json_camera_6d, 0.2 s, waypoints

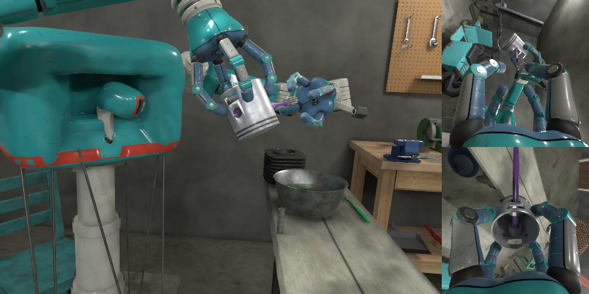R 30 -66 468, 42 91 -6, 10 -11 -99, 54, tips 0 -37 122, 37 0 123, 0 30 122, -30 0 122. L 142 -82 614, -57 18 -80, 72 -36 -59, 42, tips 0 28 123, 28 0 123, 0 -27 123, -27 0 123. Camera 331, 4 -98 -21
{"right": {"position": [0.030, -0.066, 0.468], "rotation": [0.902, -0.411, 0.135, 0.100, -0.107, -0.989], "gripper": 0.054, "thumb": [0.000, -0.037, 0.122], "index": [0.037, 0.000, 0.123], "middle": [0.000, 0.030, 0.122], "ring": [-0.030, 0.000, 0.122]}, "left": {"position": [0.142, -0.082, 0.614], "rotation": [0.393, 0.917, -0.074, 0.722, -0.357, -0.592], "gripper": 0.042, "thumb": [0.000, 0.028, 0.123], "index": [0.028, 0.000, 0.123], "middle": [0.000, -0.027, 0.123], "ring": [-0.027, 0.000, 0.123]}}

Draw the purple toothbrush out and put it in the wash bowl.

{"right": {"position": [0.029, -0.067, 0.467], "rotation": [0.901, -0.412, 0.135, 0.100, -0.107, -0.989], "gripper": 0.039, "thumb": [0.000, 0.001, 0.103], "index": [-0.013, -0.006, 0.089], "middle": [0.007, -0.009, 0.098], "ring": [0.009, -0.007, 0.100]}, "left": {"position": [0.139, -0.081, 0.608], "rotation": [0.393, 0.916, -0.073, 0.723, -0.358, -0.591], "gripper": 0.042, "thumb": [0.000, 0.028, 0.123], "index": [0.027, 0.000, 0.124], "middle": [0.000, -0.027, 0.123], "ring": [-0.028, 0.000, 0.123]}}
